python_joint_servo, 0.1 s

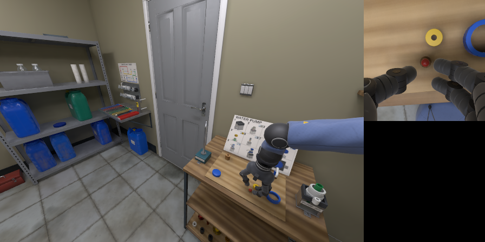R joints 112 17 -115 115 -62 0 -73, 688 42 63, 18 7 -98, -18 -98 -10, 22, tips 0 -23 176, 15 22 177, -15 22 178. Torso joints 571. Base. Camera 127 54 640, 70 57 -42, 63 -78 0
arm.servo_j([1.953, 0.303, -2.008, 2.009, -1.087, 0.007, -1.281])
arm.gripper.move(0.022)
arm.move_thumb(0.000, -0.023, 0.176)
arm.move_index(0.015, 0.022, 0.177)
arm.move_middle(-0.015, 0.022, 0.178)
torso.move(0.571)
base.move(0.000, 0.000, 0.000)

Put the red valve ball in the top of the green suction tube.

arm.servo_j([1.917, 0.234, -2.020, 1.854, -1.152, 0.214, -1.359])
arm.gripper.move(0.019)
arm.move_thumb(0.000, -0.021, 0.176)
arm.move_index(0.015, 0.021, 0.177)
arm.move_middle(-0.015, 0.020, 0.178)
torso.move(0.573)
base.move(0.000, 0.000, -0.001)
